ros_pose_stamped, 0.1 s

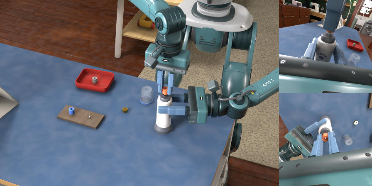R 577 -38 146, 1 0 -100, -6 -100 0, 15. L 579 -44 91, 26 -97 0, -97 -26 0, 40. Camera 1569 158 913, -76 -21 -61, -27 96 2
right_pose: {position: {x: 0.5773, y: -0.0381, z: 0.1461}, orientation: {x: 0.999, y: -0.033, z: 0.003, w: 0.002}}
right_gripper: {position: 0.0146}
left_pose: {position: {x: 0.5787, y: -0.0443, z: 0.0908}, orientation: {x: 0.561, y: -0.432, z: 0.560, w: 0.430}}
left_gripper: {position: 0.0402}

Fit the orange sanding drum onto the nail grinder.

right_pose: {position: {x: 0.5773, y: -0.0380, z: 0.1424}, orientation: {x: 0.999, y: -0.032, z: 0.003, w: 0.001}}
right_gripper: {position: 0.0000}
left_pose: {position: {x: 0.5788, y: -0.0446, z: 0.0909}, orientation: {x: 0.561, y: -0.432, z: 0.560, w: 0.429}}
left_gripper: {position: 0.0009}
